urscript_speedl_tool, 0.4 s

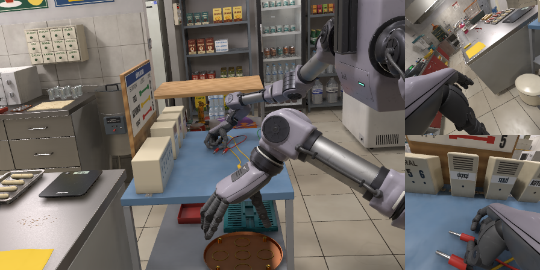R 10 592 1639, -12 88 -45, -93 6 37, 11, tips 16 28 109, 23 65 109, 5 44 74, -11 40 66, -27 37 60. L 35 410 688, 0 100 0, 100 0 0, 96, tips 15 12 123, 26 -105 124, 5 -106 125, -16 -106 122, -40 -102 103. Base. Camera 596, -3 30 95, 100 9 0

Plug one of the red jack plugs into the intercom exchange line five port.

speedl(in_tool([-0.006, 0.011, 0.014, 0.00, 0.01, 0.00]), a=5) # right
rq_move(225) # right
set_thumb([0.000, 0.000, 0.000]) # right
set_index([0.000, 0.000, 0.000]) # right
set_middle([0.000, 0.000, 0.000]) # right
set_ring([0.000, 0.000, 0.000]) # right
set_little([0.000, 0.000, 0.000]) # right
speedl(in_tool([0.000, 0.000, 0.000, 0.00, 0.00, 0.00]), a=5) # left
rq_move(0) # left
set_thumb([0.000, 0.000, 0.000]) # left
set_index([0.000, 0.000, 0.000]) # left
set_middle([0.000, 0.000, 0.000]) # left
set_ring([0.000, 0.000, 0.000]) # left
set_little([0.000, 0.000, 0.000]) # left
set_base([0.000, 0.000, 0.000])
